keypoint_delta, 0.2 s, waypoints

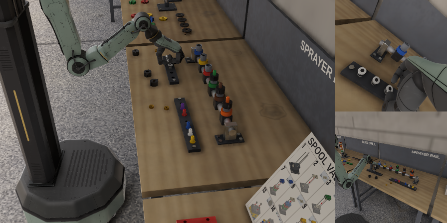R 7 852 1589, 0 100 0, 99 0 11, 14, tips 22 33 129, 23 79 130, 8 52 90, -13 48 80. Base. Camera 1685, 0 58 82, 100 1 0

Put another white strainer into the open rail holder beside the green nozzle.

R500510500507499501493499499t500505500i500496500m500501500r500500500 B500500500
